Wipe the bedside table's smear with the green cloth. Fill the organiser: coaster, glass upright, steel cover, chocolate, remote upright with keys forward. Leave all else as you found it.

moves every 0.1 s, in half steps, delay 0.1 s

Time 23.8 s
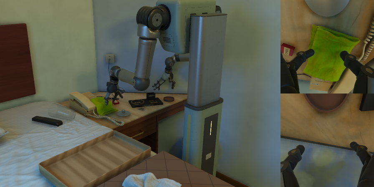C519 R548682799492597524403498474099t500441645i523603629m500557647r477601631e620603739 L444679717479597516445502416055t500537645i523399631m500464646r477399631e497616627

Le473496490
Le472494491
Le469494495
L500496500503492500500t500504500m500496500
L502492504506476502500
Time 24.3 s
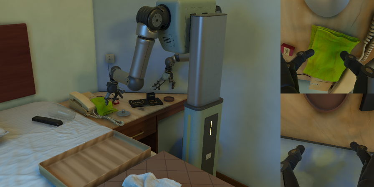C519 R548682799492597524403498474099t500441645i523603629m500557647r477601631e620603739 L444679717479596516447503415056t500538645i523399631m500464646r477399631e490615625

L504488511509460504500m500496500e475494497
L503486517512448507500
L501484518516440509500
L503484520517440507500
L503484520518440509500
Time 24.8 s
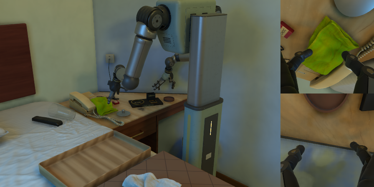C519 R548682799492597524403498474099t500441645i523603629m500557647r477601631e620603739 L444675722466593514492512401063t500541645i523399631m500460646r477399631e482613625

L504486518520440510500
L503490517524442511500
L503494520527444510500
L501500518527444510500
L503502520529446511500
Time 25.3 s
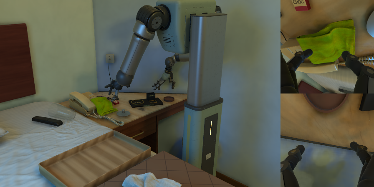C519 R548682799492597525403498474099t500441645i523603629m500557647r477601631e620603739 L445673728451586511541535416063t500541645i523399631m500460646r477399631e476609634

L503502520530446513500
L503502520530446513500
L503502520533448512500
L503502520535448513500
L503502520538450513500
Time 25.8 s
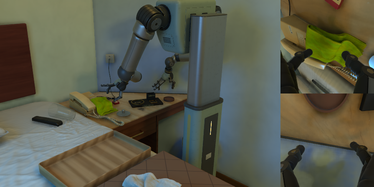C519 R548682799492597524403498474099t500441645i523603629m500557647r477601631e620603739 L445674733436577507568560459063t500541645i523399631m500460646r477399631e479607648

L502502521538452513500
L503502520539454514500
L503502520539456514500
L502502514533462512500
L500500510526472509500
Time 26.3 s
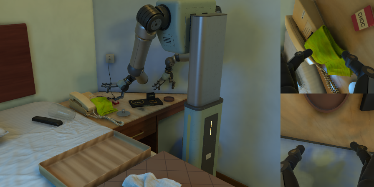C519 R548682799492597524403498474099t500441645i523603629m500557647r477601631e620603739 L445675739425567503566574512063t500541645i523399631m500460646r477399631e494605663

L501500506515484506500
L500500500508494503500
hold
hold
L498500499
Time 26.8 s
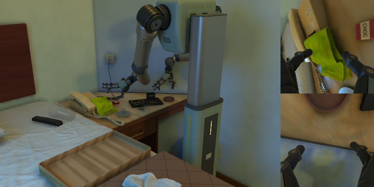C519 R548682799492597524403498474099t500441645i523603629m500557647r477601631e620603739 L445676740423564502563574523063t500541645i523399631m500460646r477399631e497604666

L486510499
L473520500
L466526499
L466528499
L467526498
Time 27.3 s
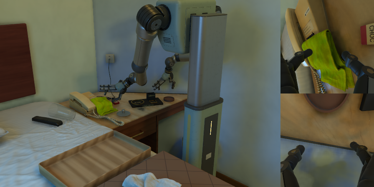C519 R548682799492597524403498474099t500441645i523603629m500557647r477601631e620603739 L439681740423564502563575523063t500541645i523399631m500460646r477399631e497602668

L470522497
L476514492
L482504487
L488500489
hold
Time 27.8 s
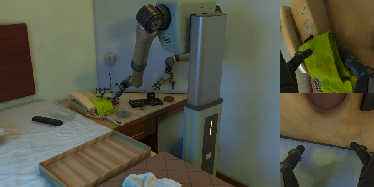C519 R548682799492597524403498474099t500441645i523603629m500557647r477601631e620603739 L433685739423564502563574523063t500541645i523399631m500460646r477399631e495601669

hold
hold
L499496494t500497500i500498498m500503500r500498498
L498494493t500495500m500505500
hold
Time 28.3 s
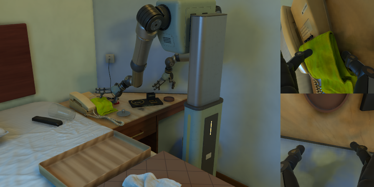C519 R548682799492597524403498474099t500441645i523603629m500557647r477601631e620603739 L433685739423564502563574523059t500539645i523400631m500462646r477400631e495601668

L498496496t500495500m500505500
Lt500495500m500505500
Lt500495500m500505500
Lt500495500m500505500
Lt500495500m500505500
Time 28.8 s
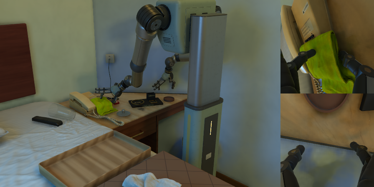C519 R548682799492597524403498474099t500441645i523603629m500557647r477601631e620603739 L432685739423564502563574523046t500533645i523400632m500469647r477400631e494601668

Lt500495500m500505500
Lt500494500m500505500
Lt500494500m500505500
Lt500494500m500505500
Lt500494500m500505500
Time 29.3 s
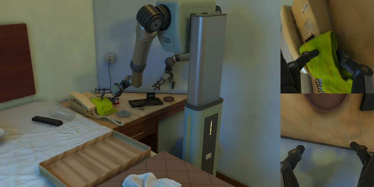C519 R548682799492597524403498474099t500441645i523603629m500557647r477601631e620603739 L432685739423564502563574523032t500526645i523400632m500476647r477400631e494601668

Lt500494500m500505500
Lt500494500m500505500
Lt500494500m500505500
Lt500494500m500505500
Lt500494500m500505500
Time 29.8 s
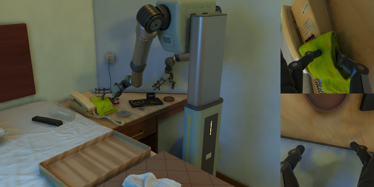C519 R548682799492597524403498474099t500441645i523603629m500557647r477601631e620603739 L432685739423564502563574523018t500518645i523400632m500482647r477400631e494601668

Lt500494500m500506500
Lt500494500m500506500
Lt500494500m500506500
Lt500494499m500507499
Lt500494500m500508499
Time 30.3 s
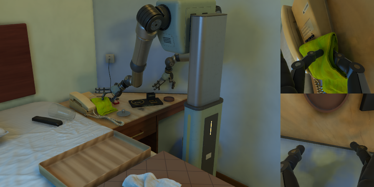C519 R548682799492597524403498474099t500441645i523603629m500557647r477601631e620603739 L432684739423564502563575523008t500511646i523400631m500485649r477400631e494601668

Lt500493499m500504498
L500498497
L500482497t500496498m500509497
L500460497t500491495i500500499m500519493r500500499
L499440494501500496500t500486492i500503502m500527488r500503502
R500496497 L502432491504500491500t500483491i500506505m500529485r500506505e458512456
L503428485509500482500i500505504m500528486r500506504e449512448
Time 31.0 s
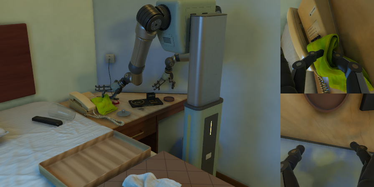C519 R548682799492597524403498474099t500441645i523603629m500557647r477601631e620603739 L432675739425566503565573523003t500509645i523404635m500487648r477404635e488604660

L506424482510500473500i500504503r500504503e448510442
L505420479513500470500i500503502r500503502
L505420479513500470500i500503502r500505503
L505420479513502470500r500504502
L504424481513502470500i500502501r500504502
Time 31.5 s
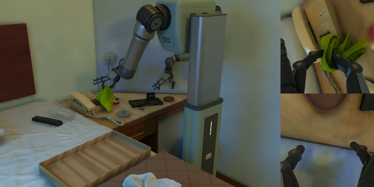C519 R548682799492597524403498474099t500441645i523603629m500557647r477601631e620603739 L434655734444582512581551529003t500509645i523410639m500488647r477411640e476606646

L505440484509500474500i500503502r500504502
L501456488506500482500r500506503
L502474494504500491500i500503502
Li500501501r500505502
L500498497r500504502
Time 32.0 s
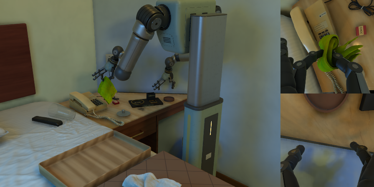C519 R548682799492597524403498474099t500441645i523603629m500557647r477601631e620603739 L436644731459589518588534531003t500509645i523413641m500488647r477418643e473606642

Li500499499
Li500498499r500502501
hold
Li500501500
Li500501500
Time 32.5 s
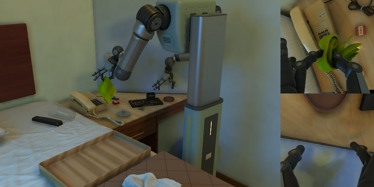C519 R548682799492597524403498474099t500441645i523603629m500557647r477601631e620603739 L435644731459589518588535532003t500509645i523411640m500488647r477422645e473606642

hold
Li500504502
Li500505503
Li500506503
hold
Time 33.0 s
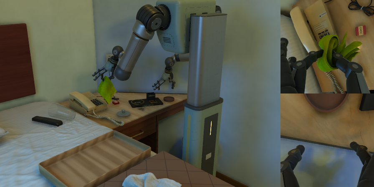C519 R548682799492597524403498474099t500441645i523603629m500557647r477601631e620603739 L435644731458589518588535532003t500509645i523417643m500488647r477422645e473606642

hold
Li500502501
Li500503501
hold
hold
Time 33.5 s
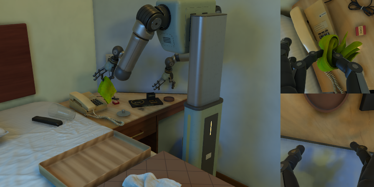C519 R548682799492597524403498474099t500441645i523603629m500557647r477601631e620603739 L435644731458589518588535532003t500509645i523422645m500488647r477422645e473606642

hold
hold
hold
hold
hold
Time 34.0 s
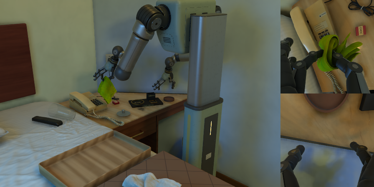C519 R548682799492597524403498474099t500441645i523603629m500557647r477601631e620603739 L435644731458589518588535532003t500509645i523423645m500488647r477422645e473606642

hold
hold
hold
hold
hold
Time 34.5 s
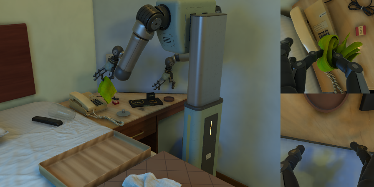C519 R548682799492597524403498474099t500441645i523603629m500557647r477601631e620603739 L435644731458589518588535532003t500509645i523423645m500488647r477422645e473606642

hold
hold
L527500497501504498500
L556500499500506497500
L582502501500510497500
L596502501502512497500
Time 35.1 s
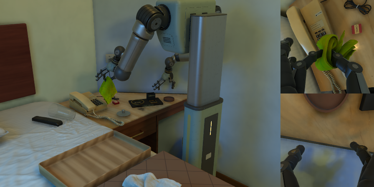C519 R548682799492597524403498474099t500441645i523603629m500557647r477601631e620603739 L443644732460590519590534529003t500509645i523423645m500488647r477422645e471605641

L606504501501514496500e495500494
L606502504501514496500e497498500
L608502502501514496500
L606504501502514497500
L608506502502514497500
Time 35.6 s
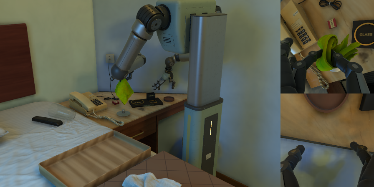C519 R548682799492597524403498474099t500441645i523603629m500557647r477601631e620603739 L472645733465590525593531517003t500509645i523423645m500488647r477422645e468603642

L605506503501512496500
L608508502501512496500
L605510503502514497500
L605512503502514497500
L606512501504514495500
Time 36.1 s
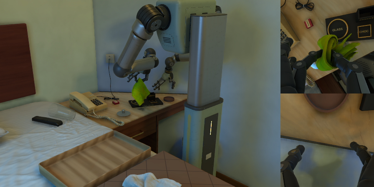C519 R548682799492597524403498474099t500441645i523603629m500557647r477601631e620603739 L500648735471591530596529506003t500509645i523423645m500488647r477422645e474603651

L606514501504514495500
L600518499502514497500
L577532497501512498500
L546550494500508497500
L512560494
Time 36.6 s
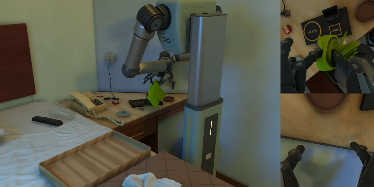C519 R548682799492597524403498474099t500441645i523603629m500557647r477601631e620603739 L525655736476591535596527496003t500509645i523423645m500488647r477422645e488608652

L486564489501502498500
L471566489
L468566489
L470566490
L470564490
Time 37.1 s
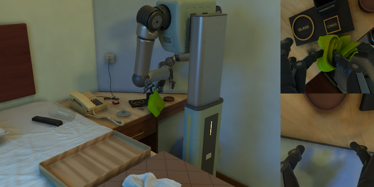C519 R548682799492597524403498474099t500441645i523603629m500557647r477601631e620603739 L520674734477591535596526495003t500509645i523423645m500488647r477422645e502616635

L470564490
L471562489
L473550490
L474536491
L476526492
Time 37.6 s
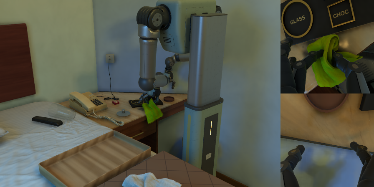C519 R548682799492597524403498474099t500441645i523603629m500557647r477601631e620603739 L513690732477591535596526495003t500509645i523423645m500488647r477422645e508617628

L479520492
L488512493
L494504495
hold
hold
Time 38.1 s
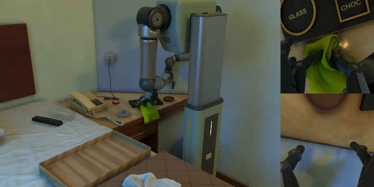C519 R548682799492597524403498474099t500441645i523603629m500557647r477601631e620603739 L509693731477591535596526495003t500509645i523423645m500488647r477422645e508617627

hold
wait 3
L480502493
L461504489
L451502486
L449502485
